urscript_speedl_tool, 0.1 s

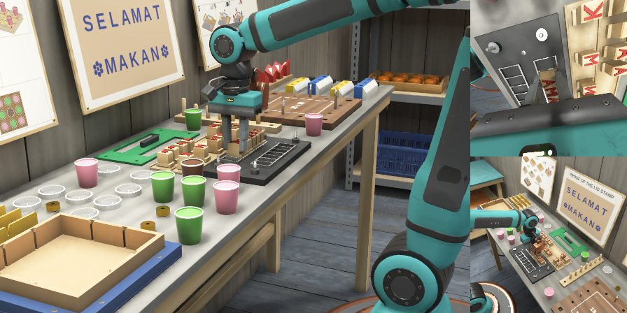R -4 406 1319, 0 100 0, -90 0 43, 27. Camera 455, 0 31 95, 100 1 0

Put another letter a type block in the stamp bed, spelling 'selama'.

speedl(in_tool([0.003, -0.002, 0.008, 0.00, 0.00, 0.00]), a=5)
rq_move(164)
